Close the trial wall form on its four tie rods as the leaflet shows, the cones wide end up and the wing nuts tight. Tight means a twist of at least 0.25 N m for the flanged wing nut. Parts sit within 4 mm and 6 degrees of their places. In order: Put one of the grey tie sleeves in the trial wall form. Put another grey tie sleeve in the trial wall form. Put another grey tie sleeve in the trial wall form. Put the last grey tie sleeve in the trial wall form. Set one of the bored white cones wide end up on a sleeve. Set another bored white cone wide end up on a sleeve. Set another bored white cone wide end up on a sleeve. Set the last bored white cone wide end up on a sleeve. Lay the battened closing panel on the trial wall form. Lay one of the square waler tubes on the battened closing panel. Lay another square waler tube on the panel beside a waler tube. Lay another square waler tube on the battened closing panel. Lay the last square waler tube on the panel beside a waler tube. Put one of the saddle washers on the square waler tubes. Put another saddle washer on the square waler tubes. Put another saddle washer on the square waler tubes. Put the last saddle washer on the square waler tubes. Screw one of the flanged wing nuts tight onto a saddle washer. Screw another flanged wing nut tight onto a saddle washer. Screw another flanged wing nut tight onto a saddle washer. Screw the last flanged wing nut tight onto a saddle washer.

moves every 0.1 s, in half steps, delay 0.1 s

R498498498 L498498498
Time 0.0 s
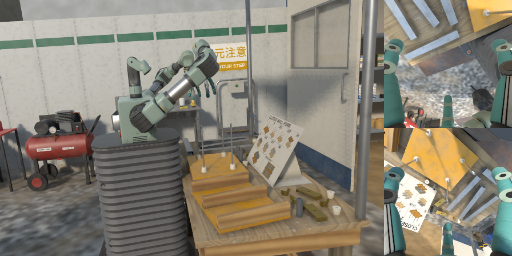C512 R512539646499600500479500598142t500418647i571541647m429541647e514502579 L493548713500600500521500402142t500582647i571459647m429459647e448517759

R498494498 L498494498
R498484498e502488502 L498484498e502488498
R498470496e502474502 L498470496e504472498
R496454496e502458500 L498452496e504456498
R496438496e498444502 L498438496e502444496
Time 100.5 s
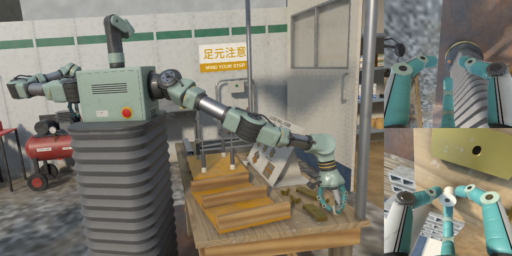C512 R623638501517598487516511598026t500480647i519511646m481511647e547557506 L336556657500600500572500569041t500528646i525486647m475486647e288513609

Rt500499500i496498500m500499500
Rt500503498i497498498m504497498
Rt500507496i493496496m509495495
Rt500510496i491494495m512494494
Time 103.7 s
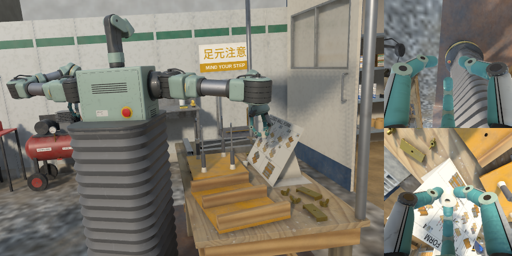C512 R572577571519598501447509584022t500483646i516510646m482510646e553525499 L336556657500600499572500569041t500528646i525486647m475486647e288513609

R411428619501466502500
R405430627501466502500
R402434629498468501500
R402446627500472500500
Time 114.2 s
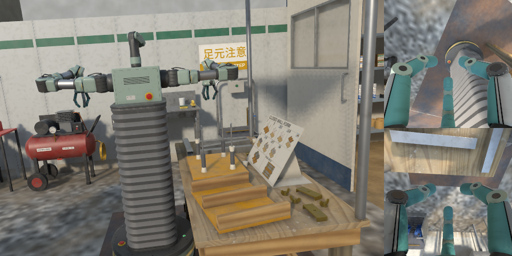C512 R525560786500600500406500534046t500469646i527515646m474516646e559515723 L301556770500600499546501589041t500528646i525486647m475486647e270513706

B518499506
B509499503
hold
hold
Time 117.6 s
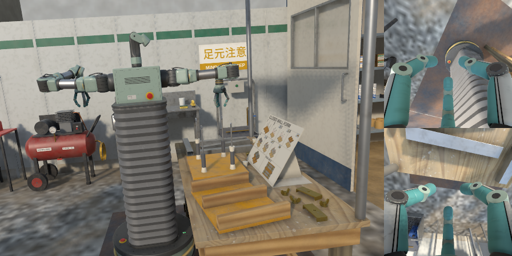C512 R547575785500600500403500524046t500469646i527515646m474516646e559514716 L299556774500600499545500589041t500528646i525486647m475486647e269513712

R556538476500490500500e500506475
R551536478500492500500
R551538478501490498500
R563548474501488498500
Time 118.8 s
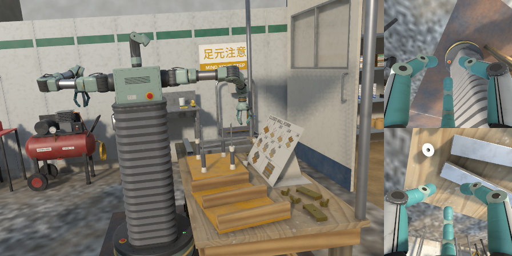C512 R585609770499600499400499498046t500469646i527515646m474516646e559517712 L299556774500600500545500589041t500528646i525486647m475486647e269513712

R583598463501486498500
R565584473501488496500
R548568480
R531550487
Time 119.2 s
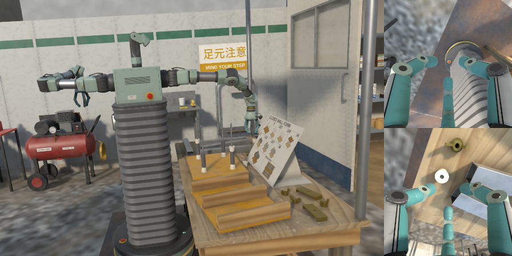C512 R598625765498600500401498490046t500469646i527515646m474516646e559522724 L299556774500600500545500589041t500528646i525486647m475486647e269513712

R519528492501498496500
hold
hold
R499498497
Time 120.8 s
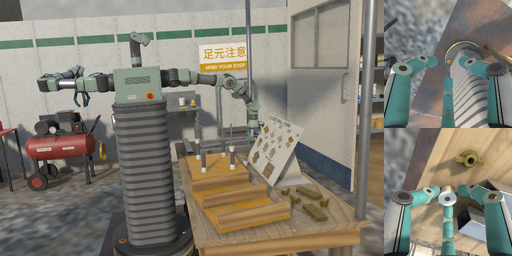C512 R601638763500600500401500489032t500477646i522513646m479512646e555530741 L299556774500600500545500589041t500528646i525486647m475486647e269513712

Rt500504500i497498500m504497500
Rt500504500i497498500m504497500
Rt500504500i497498500m504498500
Rt500501500i500501500m501500500
Rt500503498i496498498m504497497
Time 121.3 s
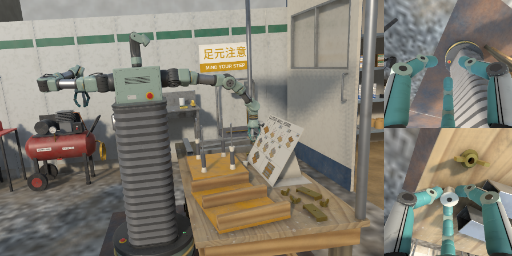C512 R601638764500600500401500489024t500482647i519511646m483510647e555530742 L299556774500600499545500589041t500528646i525486647m475486647e269513712

Rt500506497i491495496m508495495
Rt500508496i489493495m511493494
Rm510495496
hold
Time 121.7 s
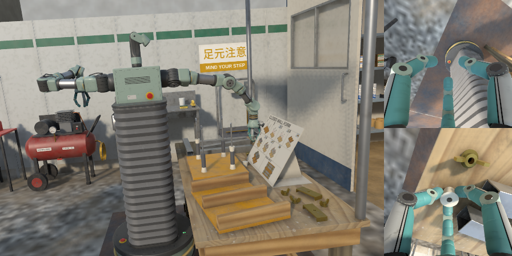C512 R601638764500600500401500489021t500483646i518510646m484508646e555530742 L299556774500600499545500589041t500528646i525486647m475486647e269513712

hold
R498480499
R496462499
R492436499
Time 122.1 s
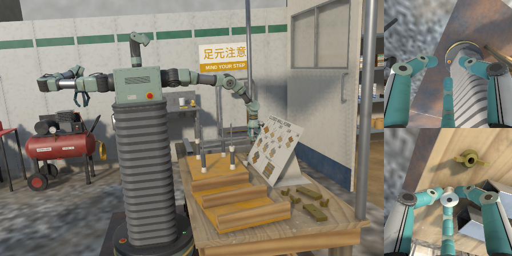C512 R601638764500600500401500488021t500483646i518510646m485508646e556529741 L299556774500600499545500589041t500528646i525486647m475486647e269513712

R487416500
R482398505500500500500
R469376511500500500500e512444397 Le503500503
R457356518
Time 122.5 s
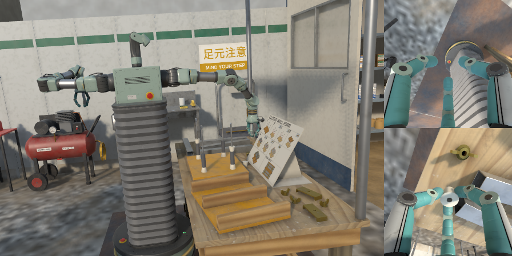C512 R599627764499600500401499489021t500483646i518510646m485508646e558522730 L299556774500600499545500589041t500528646i525486647m475486647e269513712

R440344525
R425344533
R408352538
R394362542
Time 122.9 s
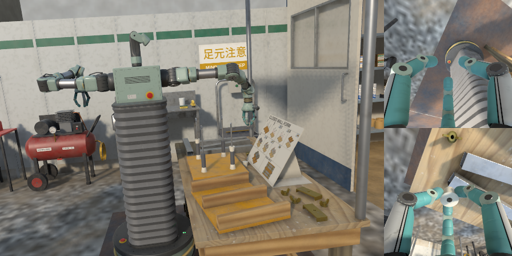C512 R591605768499600500401499489021t500483646i518510646m485508646e559513715 L299556774500600499545500589041t500528646i525486647m475486647e269513712

R382372547
R375382550e496476492
R370394551e499490510
R366404552
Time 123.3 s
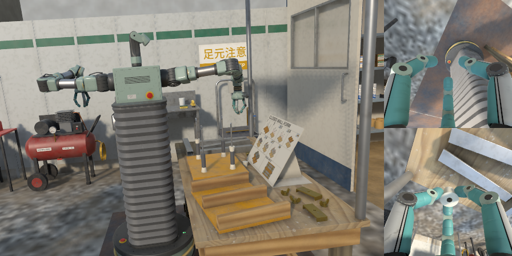C512 R574585775500600500401500489021t500483646i518510646m485508646e558506709 L299556774500600499545500589041t500528646i525486647m475486647e269513712

R366414552m510496495
R365422554
R360428556
R353434558
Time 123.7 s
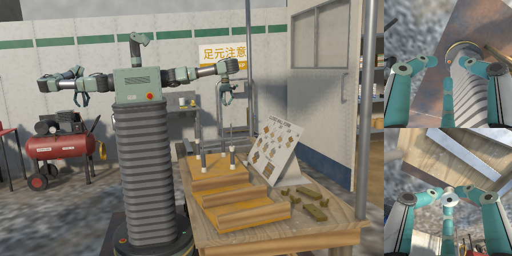C512 R553571784500600500401500489021t500483646i518510646m485509646e558506714 L299556774500600499545500589041t500528646i525486647m475486647e269514713

R349438559
R346444560
R349452559
R361462554
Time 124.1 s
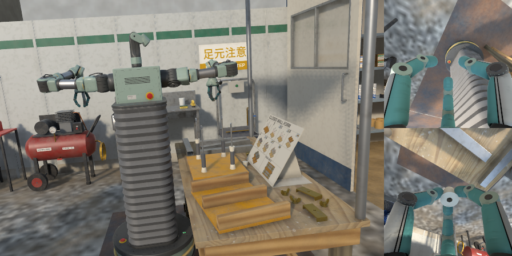C512 R531561793500600500401500489021t500483646i518510646m485509646e558511729 L299556774500600499545500589041t500528646i525486647m475486647e269514713

R388472542
R419482529e472530590
R453490515e481508553
Re490502524
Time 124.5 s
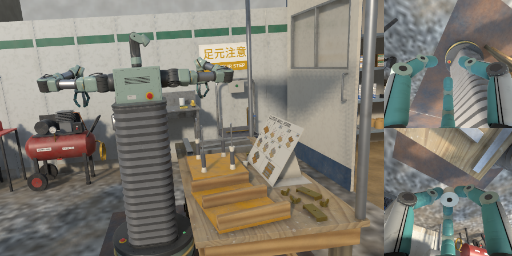C512 R511556801500600500401500489021t500483646i518510646m485509646e554520750 L299556774500600499545500589041t500528646i525486647m475486647e269514712

hold
hold
hold
hold
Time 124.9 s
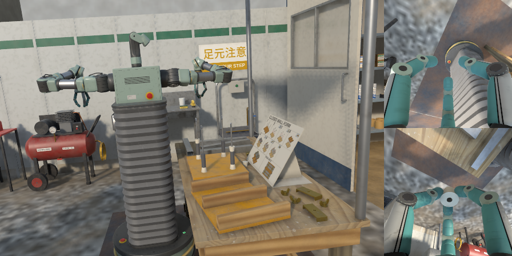C512 R509556802500600500401500489021t500483646i518510646m485509646e553520752 L299556774500600500545500589041t500528646i525486647m475486647e269513712

R501498498
hold
R501498496
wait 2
R501498496
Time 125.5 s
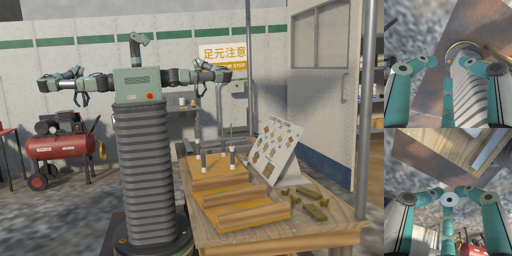C512 R509556802500600500401500489021t500483646i518510646m485509646e553520752 L299556774500600499545500589041t500528646i525486647m475486647e269513712

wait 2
B500500499
B498502492
B495506479
Ri489494495m510497496 B492510463
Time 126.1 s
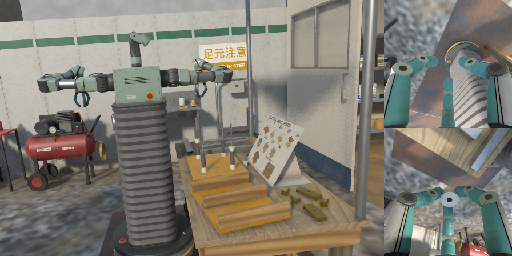C512 R510556800500600499400500490021t500483646i518510646m485509646e553520751 L300556775500600499546500589041t500528646i525486647m475486647e269513713

B489513450
B486516439
B484519430
B484521424
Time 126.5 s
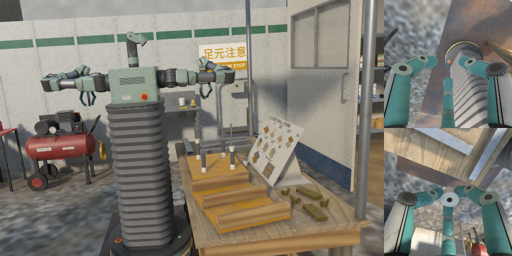C512 R519556780500600500400500505021t500483646i518510646m485509646e554520728 L307556786500600500559500581041t500528646i525486647m475486647e267513727

B484521422
B484521422
B484520426
B486518433
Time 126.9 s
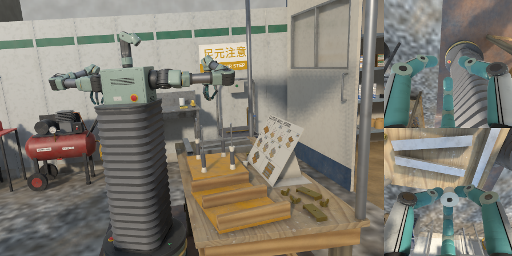C512 R525556748500600500404500527021t500483646i518510646m485509646e549520690 L320556800500600499575500566041t500528646i525486647m475486647e269513751

B488515443
B490512454
B493508467
B496504482
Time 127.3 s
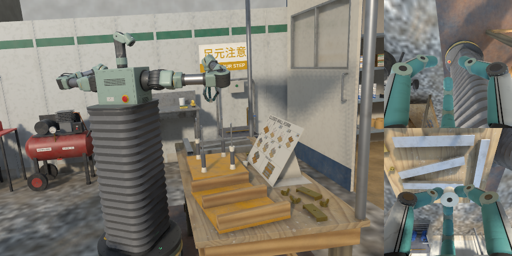C512 R525556725500600500409500541021t500483646i518510646m485509646e539520662 L331556808500600499585500553041t500528646i525486647m475486647e273513770

B499501491
B499498487
B498495472
B497493456
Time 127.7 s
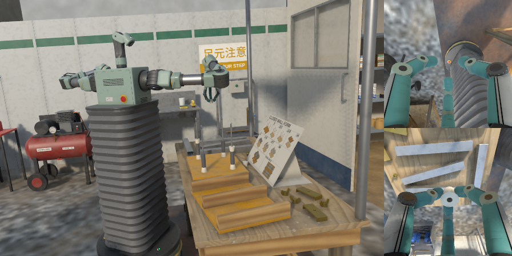C512 R526556719500600500411500545021t500483646i518510646m485509646e536520655 L336556811500600499587500550041t500528646i525486647m475486647e276513774

B496491444
B495489434
B494488427
Rt501506498 B494487423
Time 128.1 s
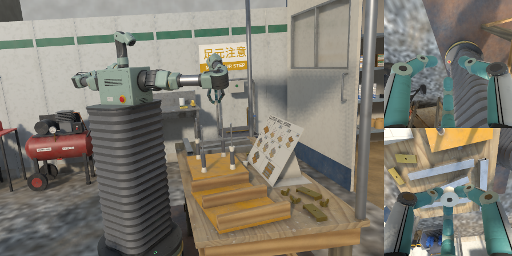C512 R533556693500600500419500559021t500483646i518510646m485509646e532520630 L359556815500600499594500535041t500528646i525486647m475486647e293513787

B494487422
B495488424
B495489429
B496490437
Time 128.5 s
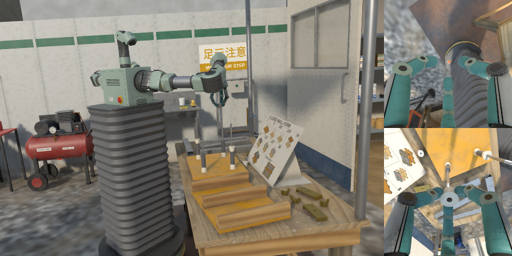C512 R535556658499600500434499575021t500483646i518510646m485509646e520520597 L392556814500600500599501514041t500528646i525486647m475486647e321513803

B496491447
B497494460
B498496475
hold
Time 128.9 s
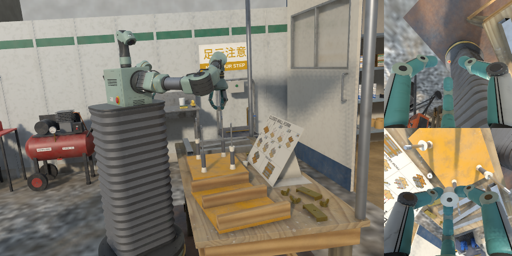C512 R532556635499600500445499584021t500483646i518510646m485509646e508520575 L412556810499600500600501500041t500528646i525486647m475486647e342513809

hold
hold
hold
hold
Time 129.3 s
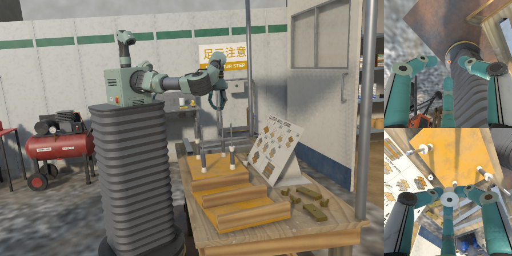C512 R531556635500600500446500584021t500483646i518510646m485509646e506520573 L413556811500600500600500499041t500528646i525486647m475486647e345513810

hold
E503500
E522500
E552500
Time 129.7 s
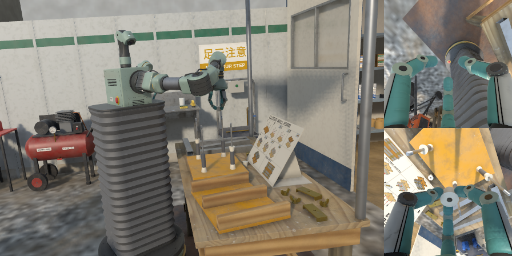C512 R531556635500600500446500584021t500483646i518510646m485509646e506520573 L413556810500600500600500499041t500528646i525486647m475486647e345513810

E583500
Rt501506497i488494494m509496496 E600500
E594500
E567500
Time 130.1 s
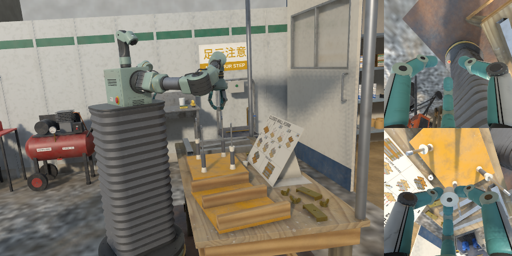C512 R531556635500600500446500584021t500483646i518510646m485509646e506520573 L413556811500600500600500499041t500528646i525486647m475486647e345513810

hold
hold
hold
hold
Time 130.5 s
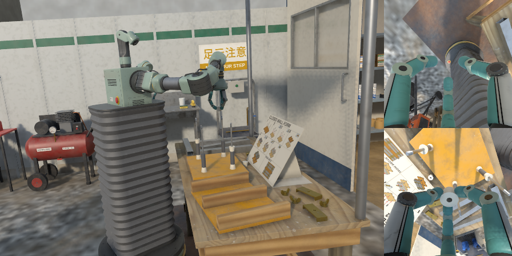C512 R531556635500600500446500584021t500483646i518510646m485508646e506520573 L413556810500600500600500499041t500528646i525486647m475486647e345513810

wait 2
R500498515
R505500536
R511506576500496500500e556512571
R520516611498492501500e573506599
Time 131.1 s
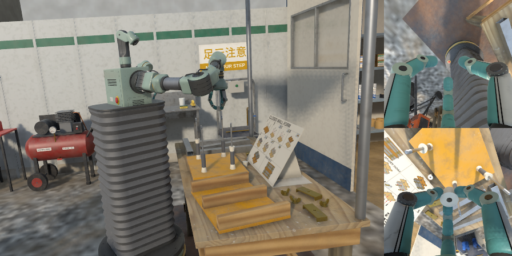C512 R531556636499600500446500584021t500483646i518510646m485508646e507521575 L413556810500600500600500499041t500528646i525486647m475486647e345513810

R524526637498490501500e579502618
R525532641496490501500e574504628
R519528620498492501500e557504608
R513522588e538506582
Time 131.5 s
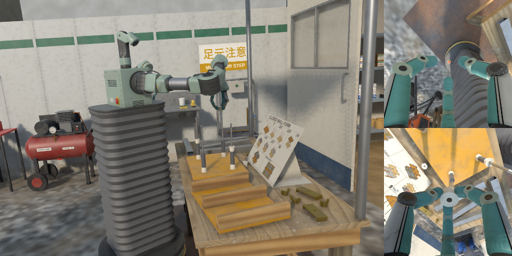C512 R535560655499600499442500582021t500483646i518510646m485508646e518522591 L413556811500600500600500499041t500528646i525486647m475486647e345514810

R505514549e521510552
Le503500501
hold
hold
